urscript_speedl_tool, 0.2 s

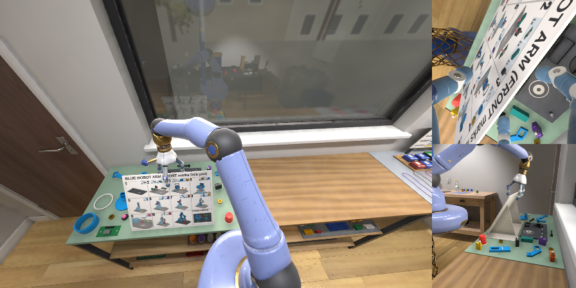R -220 579 415, 2 97 -25, -7 25 97, 88, tips 0 -52 147, 45 26 147, -45 26 147. Base. Camera 1624, 0 66 75, 100 0 0

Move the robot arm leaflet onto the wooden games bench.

speedl(in_tool([0.000, -0.001, 0.005, 0.00, 0.00, 0.00]), a=5)
rq_move(99)
set_thumb([0.000, 0.005, 0.000])
set_index([-0.006, -0.001, -0.002])
set_middle([0.006, -0.001, -0.002])
set_base([0.000, 0.000, 0.00])
